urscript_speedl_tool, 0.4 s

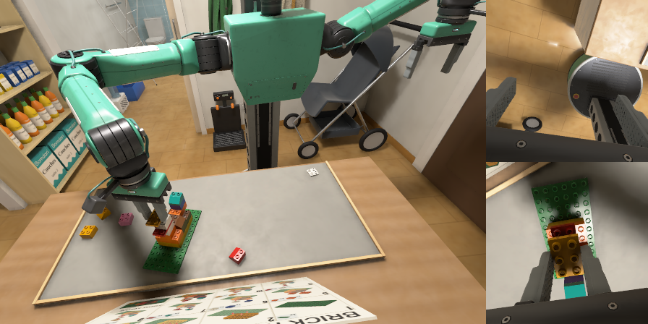R -236 421 321, 1 100 0, -99 1 17, 31. L 515 247 655, 0 100 0, -99 0 -17, 110. Base. Camera 567, -4 65 76, 100 7 0

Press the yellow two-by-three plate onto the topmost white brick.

speedl(in_tool([0.001, -0.003, 0.032, 0.00, 0.00, 0.00]), a=5) # right
rq_move(212) # right
speedl(in_tool([0.001, 0.000, 0.000, 0.00, 0.00, 0.00]), a=5) # left
rq_move(0) # left
set_base([0.000, 0.000, 0.000])
